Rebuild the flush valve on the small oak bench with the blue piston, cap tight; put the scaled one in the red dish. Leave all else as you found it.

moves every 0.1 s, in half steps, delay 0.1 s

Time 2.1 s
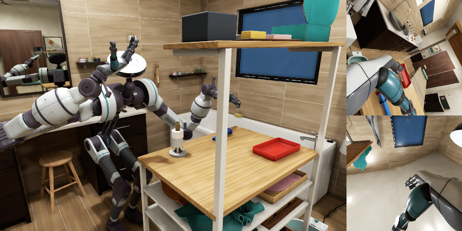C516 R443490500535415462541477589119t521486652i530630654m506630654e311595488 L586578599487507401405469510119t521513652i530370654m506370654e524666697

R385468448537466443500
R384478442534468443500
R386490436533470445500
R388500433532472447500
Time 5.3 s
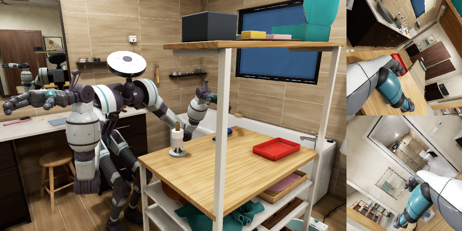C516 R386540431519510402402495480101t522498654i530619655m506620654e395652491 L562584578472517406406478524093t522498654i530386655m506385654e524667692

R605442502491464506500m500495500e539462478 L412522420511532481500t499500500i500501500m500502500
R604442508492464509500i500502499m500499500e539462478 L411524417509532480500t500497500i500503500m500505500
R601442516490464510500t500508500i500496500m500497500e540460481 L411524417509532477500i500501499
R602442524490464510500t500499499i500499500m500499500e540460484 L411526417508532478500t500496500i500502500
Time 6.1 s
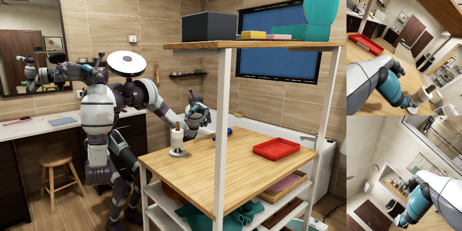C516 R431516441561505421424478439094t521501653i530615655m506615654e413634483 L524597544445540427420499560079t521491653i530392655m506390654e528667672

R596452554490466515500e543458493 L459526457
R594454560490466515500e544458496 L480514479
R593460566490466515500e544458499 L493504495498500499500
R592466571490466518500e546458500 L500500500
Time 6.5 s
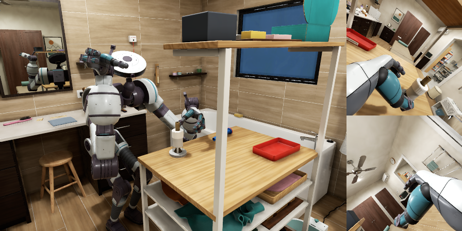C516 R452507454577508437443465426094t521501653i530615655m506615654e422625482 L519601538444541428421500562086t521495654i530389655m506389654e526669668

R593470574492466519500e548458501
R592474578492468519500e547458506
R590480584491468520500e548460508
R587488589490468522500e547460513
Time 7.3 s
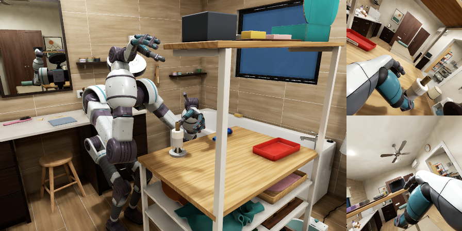C516 R491503492591532473495444417094t521501653i530615655m506615654e442608486 L519601538444541428421500562086t521495654i530389655m506389654e526669668

R580530596492470533500e546472525
R580544596492472536500e547480527
R576558594494472540500e544482528
R574570587494474544500e505470496
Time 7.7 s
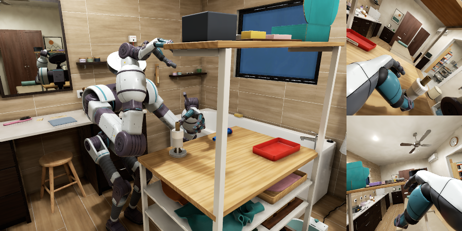C516 R507513513584554488526443422094t521501653i530615655m506615654e452603491 L519601538444541428421500562086t521495654i530389655m506389654e526669668

R570582578496476548500e460450460
R559600565498480552500e430428442
R550616551501484559500e431424445
R533626533505488564500e429418451
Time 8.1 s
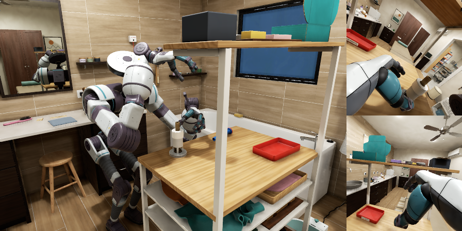C516 R519535528558581495555456429094t521501653i530615655m506615654e441590481 L519601538444541428421500562086t521495654i530389655m506389654e526669668

R517630514511494566500e429416458
R491622489515504566500e423406464
R467612470519512564500e419408469
R454586461520518555500e425420475
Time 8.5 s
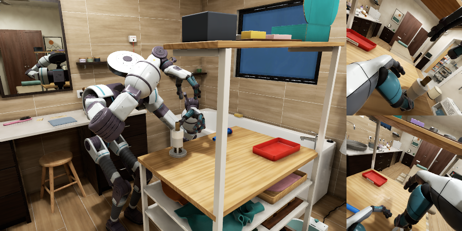C516 R517562527515599503566492425094t521501653i530615655m506615654e425571473 L519601538444541428421500562086t521495654i530389655m506389654e526669668

R452564460521520544500e432434482
R462538467517518531500e449450489
R470520477512514521500e467468495
R482510488e482486498
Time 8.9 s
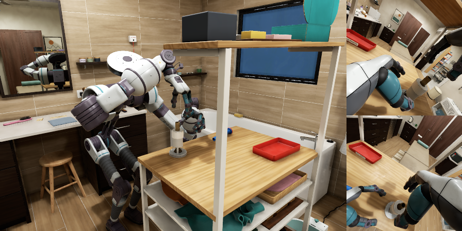C516 R507572521491598515555518418094t521501653i530615655m506615654e414560471 L519601538444541428421500562086t521495654i530389655m506389654e526669668

R495500494502502504500e492490497
R500500500e499496502
R502500501500500500500e500500500
Re500500500
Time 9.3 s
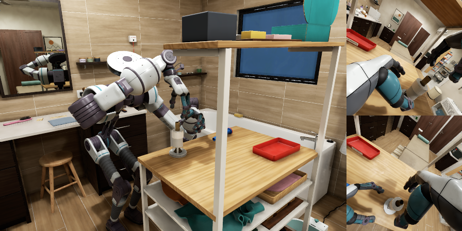C516 R507572520489598516554519418094t521501653i530615655m506615654e413559471 L519601538444541428421500562086t521495654i530389655m506389654e526669668

hold
R499512497500510500500t500505500i500497500m500497500e498500499 L496506492t500499500i500501500m500503500
R500536490500532500500t500506500i500496500m500495500e494488501 L489520478t500498500i500503500m500505500
R500556486500558500500t500506500i500495500m500495500e491460506 L481534460m500505500
R499562484500580500500t500506500i500495500m500495500e495434514 L471542446t500498500i500503500m500505500
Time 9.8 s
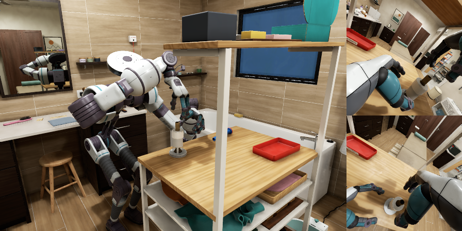C516 R507577519492598518540519410086t522505653i530612655m506612654e412555471 L517603535444541428421500562082t521494654i530391655m506392655e524671665

R496562488500594500500t500506500i500495500m500495500e507424522 L465544442t500498500i500503500m500505500
R496564492498600499500t500505500i500495500m500495500e515420527 L464536446i500503500m500505500
R496566495497592501500t500505500i500495500m500495500e518414534 L466528455t500498500i500503500m500505500
R495560497497560501500t500505500i500495500m500495500e511436527 L472522464t500498500i500504500m500505500
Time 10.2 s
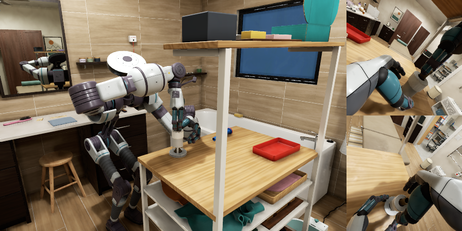C516 R506592517505598519473520406074t522511653i530606655m506606654e414539476 L510612523443541428421500562076t521492654i530394655m506398655e517676657

R497548498500528500500t500505500i500495500m500495500e506466516 L478516472t500498500m500505500
R498526499500510500500t500504500i500495500m500495500e501486506 L487508484t500497500i500504500m500505500
Rt500504500i500495500m500495500e502492504 Li500504500m500505500
Rt500504500i500495500m500495500 Lt500497500i500504500m500505500
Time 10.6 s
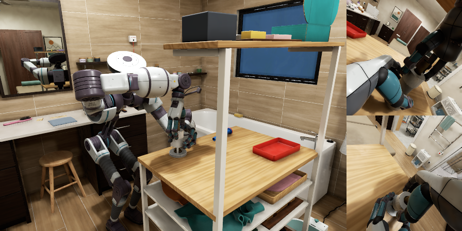C516 R506600516509598517454519413063t522517653i530600655m506600655e415534479 L506615518444541428421500562068t522490654i530399655m506404655e515677654

R501500503i500495500m500495500 Lt500497500i500505500m500505500
Rt500504500i500495500m499500500 Lt500497500i500505500m500505500
Rt500499500i500495500m500501500 Lt500496500i500506500m500505500
Rt500505500i500497500m500498500 Lt500495500i500506500m499500500
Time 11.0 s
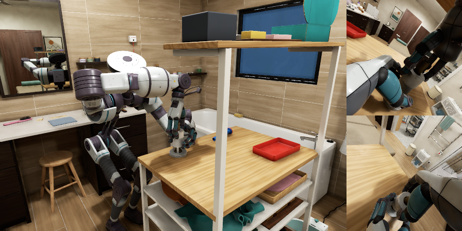C516 R506600517509598517454519413057t522519653i530595655m506597655e415534479 L507615518444541428421500562059t522487654i530404655m506409655e515677654

Rt501515498i500491498m500493498 Li500506500m500499500
Rt502526496i500486497m500490498 Lt500495500i500507500
Rt502526495i500485497 Lt500495500i500507500
Rt502526495i500484497m501490498 Lt500494500i500507500
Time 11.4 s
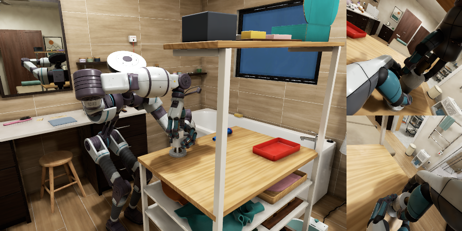C516 R506600517509598517454519413052t522521653i530592654m505596654e415534479 L507615518444541428421500562051t522481654i530412655m506409655e515677654

Rm501489498 Lt500498499i500503499m500501499
Lt500488498i500509498m500504499
R501500498500494500500t501526495 Lt501479496i500515496m500507498
R503500499500472500500 Lt502472495i500519495m500509498
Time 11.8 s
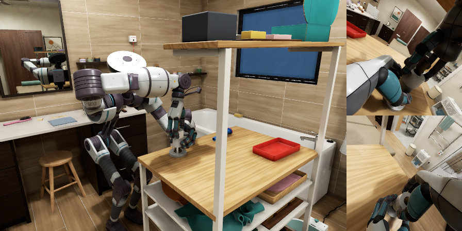C516 R506600517508598517456519412052t522521653i530592654m506595655e415534479 L506615518444541428421500562046t522479653i530413655m506411654e514677654

R503500499500448500500
R503500499501426498500e460512484 Lt502473494i500520494m500509498
R504500501501412498500 Lt501473494
R504500501501402498500e444542471 Li499520495
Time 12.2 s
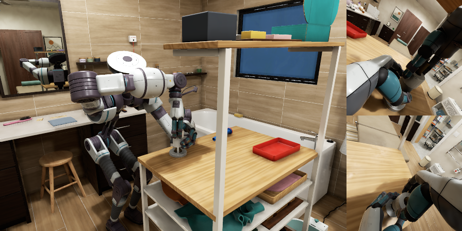C516 R507600517499598519503519402052t524521653i530591654m506594655e408537476 L507615518444541428421500561045t523478653i530414655m506412654e514677654

R503500502501396498500
R503500502501392498500e433544473
R503500502501394498500
R502500501501396498500e445540481
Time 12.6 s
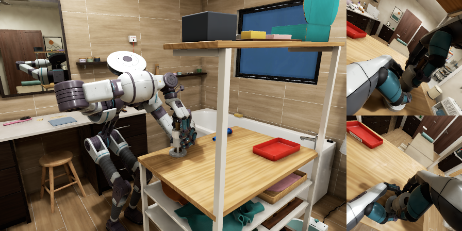C516 R507600518485598513571520432052t523521653i530591654m506594655e396546470 L507615518444541428421500561045t523477653i529413655m506412654e515677654

R502502501501400498500
R500502500501404498500
R500502500504406498500t498527494e478540490 L499502502
R500502500503406499500
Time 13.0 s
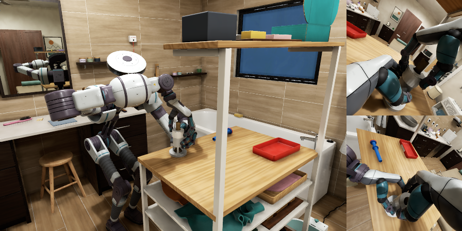C516 R506599519480598500598520496052t524521653i531591654m506594655e390553467 L507615518444541428421500561044t523477653i529413655m506411654e514677654

R500502500503408499500 Lt499474494
R498502499503408499500e515532496
R498502499502406501500
R498504499502402501500
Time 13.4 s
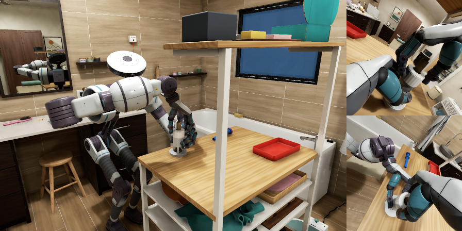C516 R505599519485598487578519559052t523521653i531591654m506594655e393560466 L507614518444541428421500561044t523477653i529413655m505411654e514677654

R498504499502398501500e554528503
R498504496501396503500
R498504496499394504500e573518511
R499504494499392504500e572498516
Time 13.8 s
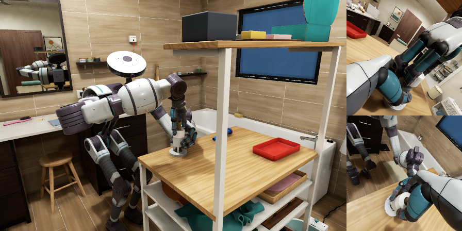C516 R505599519498598481515519597052t523521653i531592654m506594655e404566467 L507614518444541428421500561044t523477653i529413655m505411654e515677654

R499504494498388503500e572494518
R499502494498388503500e573492521
R501502496498406503500e554468520
R502502497498430503500e531440519 Le500502500
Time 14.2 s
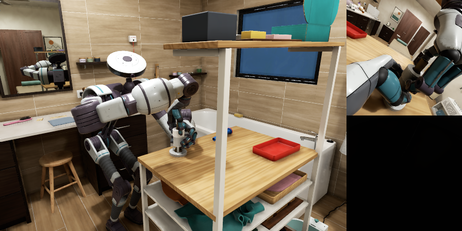C516 R504599518512598486443518580052t523521653i531592654m506595655e416563471 L507614519444541428421500561044t522477653i529413655m506411654e515677654

R501502498496462502500
R503502499e505478506
hold
hold
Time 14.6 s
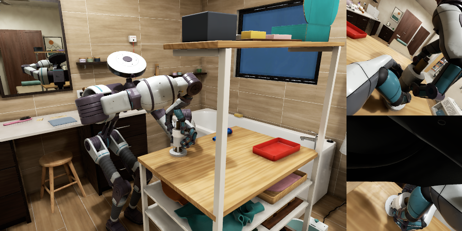C516 R504599518513598487430518569052t522522653i531592654m506595655e418557473 L507614519444541428421501561044t521477653i529413655m506411654e515677654

R504502501t499520496i499488498m500492498
Rt499507499i500496499m500497499
Rt500499500i500501500m500501500
hold
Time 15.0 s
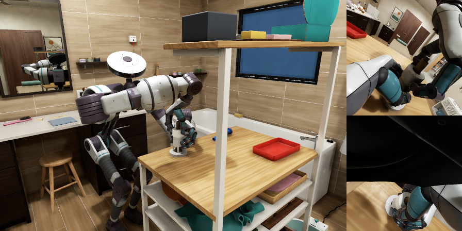C516 R504599518513598487430518569054t523521653i531593654m506596655e418557473 L507614519444541428421500561044t521477653i529413655m506411654e515677654

Rt500499500
R502502501498504499500t499499500i499500500m500501500
R503502502500524500500t499497500i500502500m500503500
R503502502500550500500t499494500i499507500m500507500e476496493
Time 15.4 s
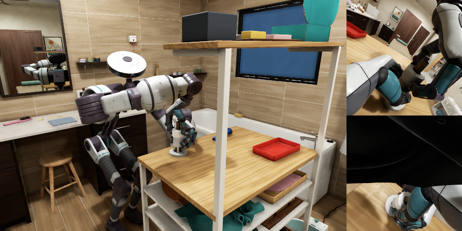C516 R505599518512598486435519574058t523519653i531596654m506598655e417557472 L507615519444541428421500562044t521477653i529413655m506411654e515677654

R503502502500582500500t499491500i499511500m500509500
R504500505499608497500t499493500i499511500m500506500e435488485
R504500505501618498500i499505500m500502500
R505496503502618497500t500499500i499500500e421482487
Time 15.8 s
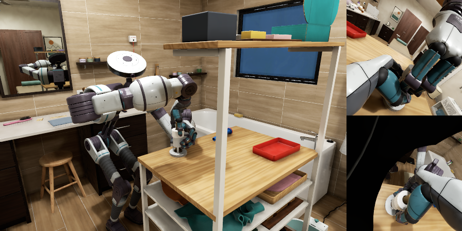C516 R505599518499598480499520598075t522511653i530607655m508604655e406554470 L507615519443540428422500562044t521477653i529414655m506411654e515677655

R509502501502614497500i500498500
R507500500501608496500m499501500e427470496
R504500498501602496500
R503498499501596496500e448462505
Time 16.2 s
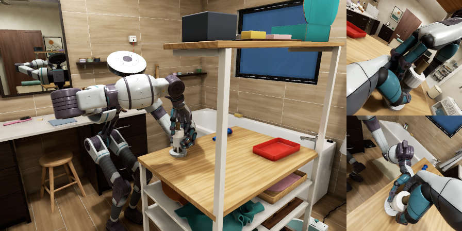C516 R506599519485598486570520568074t522510653i530606655m506604655e393548469 L507615518443541428421500562044t521477653i529414655m506411654e515677654

R504500498499592497500
R506502492499592497500m498503500
R507504490499592497500m497505500e484458513
R505504493498590499500m498504500e498468511
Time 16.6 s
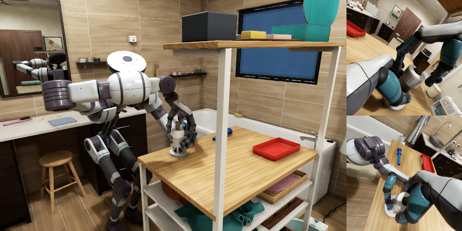C516 R506599518481598499598519510074t522510653i530604655m506604654e386540471 L507615518443540429422499562044t520477653i529414655m506411654e515677654

R502500497498588499500m498504500e516508499
R502502494500588500500m500501500e535548488
R501502491500594500500i499504500m501499500e545530495
R500504493497600501500e550490508
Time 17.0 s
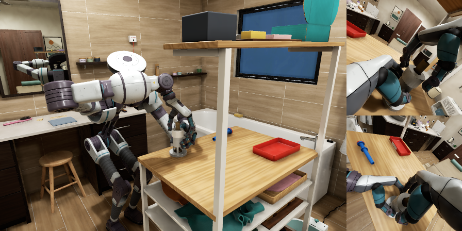C516 R507599518484598512583520448075t522510653i530603655m505607654e391545470 L506615518443541428421500562044t520477653i529414655m506411654e515677654

R498500496496604502500i500504500
R497500498498606503500i501500500e566460524
R496500495499608502500i500499500 Lt502474495i500520494m501510497
R495500497498610503500e572462530
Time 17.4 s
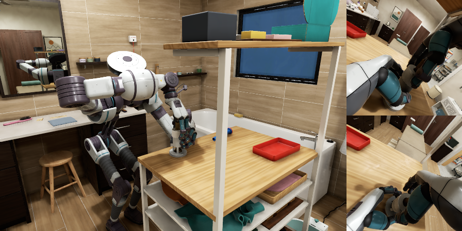C516 R507599517498598520521520404075t522510653i530606655m506606654e403538474 L506615518444541428421500562044t521477653i530414655m506411654e515677654

R494502498498606503500i500499500
R496500499498588503500
R496500499499564504500e539486517
R496500499499534504500
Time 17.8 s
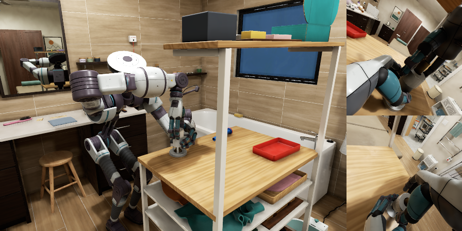C516 R506599517510598518459520411075t522510653i530605655m506606654e413534478 L507615518444541428421500562044t521478653i530415655m506412654e515677654

hold
hold
hold
R499500504t500502500i500498500m500498500
R499500509t500506500i500494500m500494500
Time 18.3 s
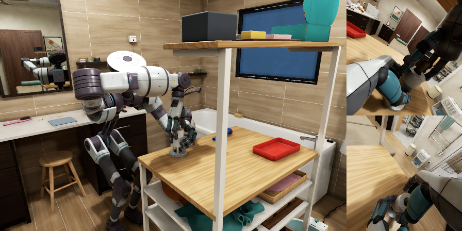C516 R506599517509598517454519413075t522510653i530605655m506606654e415533479 L507615518444541428421500562044t521478653i530415655m506412654e515677654

R498500506t500509500i500491500m500491500
Rt500511500i500489500m500489500
Rt500511500i500489500m500489500 Lt503473494
Rt500504500i500489500m500493500
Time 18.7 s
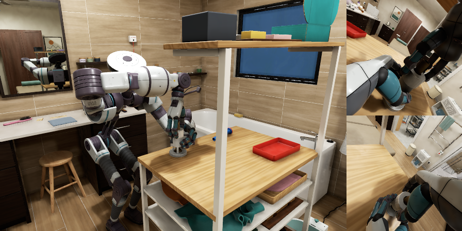C516 R506599518509598517454519413056t522519653i530595655m506596655e415533479 L506615518444541428421500562044t521478653i530415655m506412654e515677654

Rt500507499i500496499m500498499
R502500501500496500500t501517497i499491498m500496498
R502500501500476500500t502527495i499486497m500494498
R503500502500450500500t501525495m500492498
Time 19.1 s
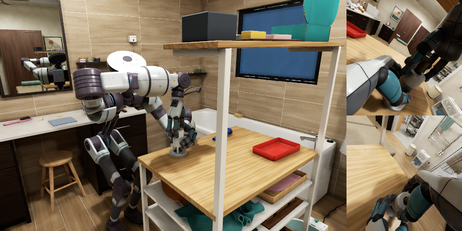C516 R506599518508598517457519412054t522520653i530594655m506595654e414534479 L507615518444541428421500562044t522478653i530415655m506412654e514677654

R504500501501420498500t501526495i500482497m501489498e458514483
R504500501503400499500i500481496
R503498502503392499500e433528473
R505500503501390498500
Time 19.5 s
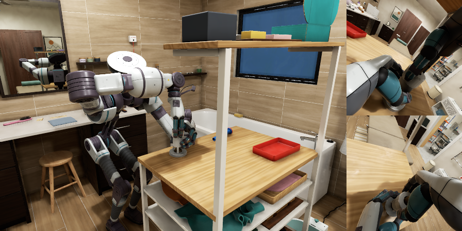C516 R506599518496598519516519403053t522521653i530593655m506595655e404538474 L507615519444541428421500562044t522478653i530415655m506412654e515677654

R504500505501392498500e435540475
R501500506501396498500
R501500506504398498500e448544481
R501500503504402498500
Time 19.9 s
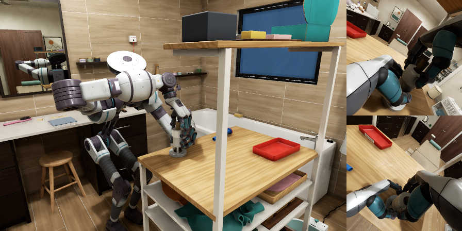C516 R506599519483598509580519444053t522521653i530592654m506594655e393546470 L507615518444541428421500562044t522478653i530415655m506412654e515677654

R501500503503404499500e469540486
R499500504503406499500
R499500504504408501500
R499502502504408501500e509534494
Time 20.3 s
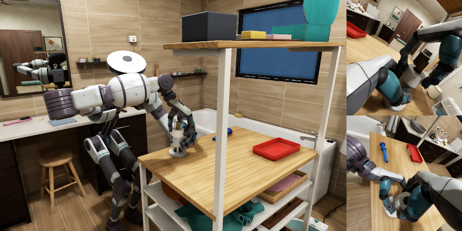C516 R506599520481598496598519510052t522521653i530592654m506594655e390554467 L507615518444541428421500562044t523478653i530414655m506412654e514677654

R499502502504406501500
R498500503502406501500
R496500502502402501500e547530499
R497502501503398502500
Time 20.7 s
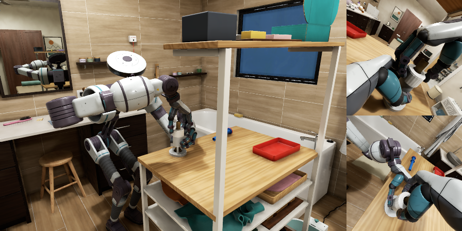C516 R505599520487598485569520570053t523520653i530592654m506594655e396561467 L507615518444541428421500562044t523478653i530415655m506412654e515677654

R496502499502394504500e569518509
R496502499501388503500
R497500498501382503500e579516516
R498500496499380504500e583508521
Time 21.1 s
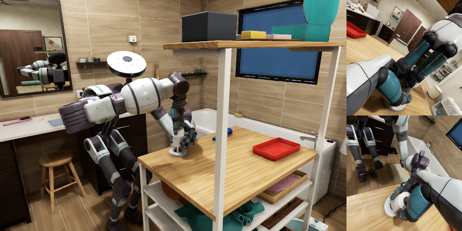C516 R504598519502598481497519598053t523520653i530592654m506594655e409565469 L507615519444541428421500561044t522478653i530415655m506412654e515677654

R499502497498394503500e566482521
R501502498498418503500e542452520
R500502500498448503500e520446516 Lt500473495
R500502500498476503500
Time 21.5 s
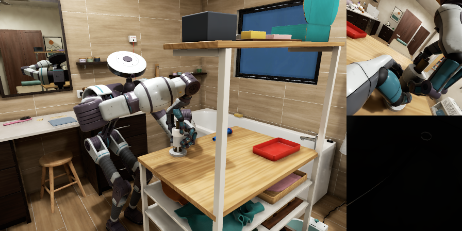C516 R504598519514598487434519573053t523520653i530592654m506594655e418559472 L507615519444541428421500561044t522478653i530415655m506412654e515677654

Rt499527495i499484497
R501502498497500501500
hold
hold
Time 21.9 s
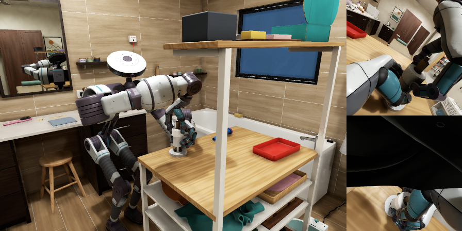C516 R504598519514598487430519569053t523521653i530593654m506594655e418557472 L507615519444541428421500562044t521478653i530415655m506412654e515677654

Rt499514498i500491499m500495499
Rt501500500i500499500m500499500
Rt500499500i500501500m500501500
hold
Rt499500500i500501500m500501500
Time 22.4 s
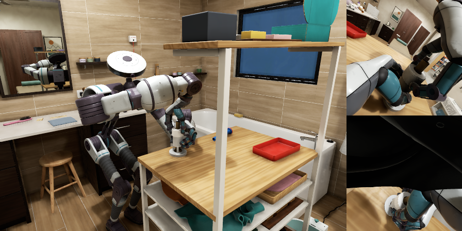C516 R504598518514598487430519569057t524518653i531595655m506596655e418557473 L507615519444541428421500562044t521478653i530415655m506412654e515677654

R502500501500504500500t499499500m500501500
R503500502500526500500t499496500i500505500m500505500
R502500504500552500500t498492500i499509500m500509500e477494494 Lt502473495
R502500504500582500500t498492500i499512500m500509500
R502500504500606500500t498496500i499507500e434490483
